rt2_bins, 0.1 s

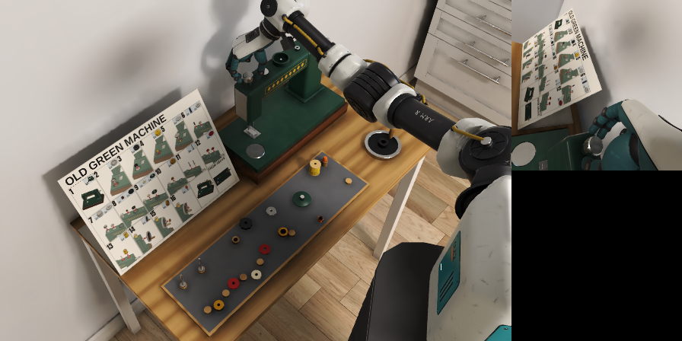R 528 -602 280, 0 0 -100, 95 33 0, 32, tips 15 23 125, 24 70 125, 7 71 125, -10 40 66, -21 39 60. Base. Camera 261 391 1222, 15 -59 -80, -97 -24 0

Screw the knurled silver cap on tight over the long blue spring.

0 128 128 128 128 128 128 169 128 128 128 128 128 128 128 128 128 128 128 128 128 128 128 128 128 128
